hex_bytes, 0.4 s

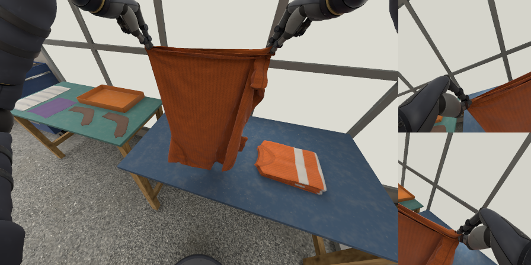R 209 94 451, -23 91 35, 7 -34 94, 0, tips 15 39 125, 25 48 125, 7 49 126, -10 43 56, -22 42 51. L -150 92 479, 28 91 31, -7 35 -94, 0, tips 13 -42 124, 22 -44 123, 7 -54 125, -10 -43 56, -22 -42 51. Base. Head 4 43. Camera 1554, 0 69 73, 100 0 0

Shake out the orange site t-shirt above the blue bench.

86C89B665800800800FFF800800800800800800800800800800800800800800800870764665800800800FFF800800800800800800800800800800800800800800800800800800800800
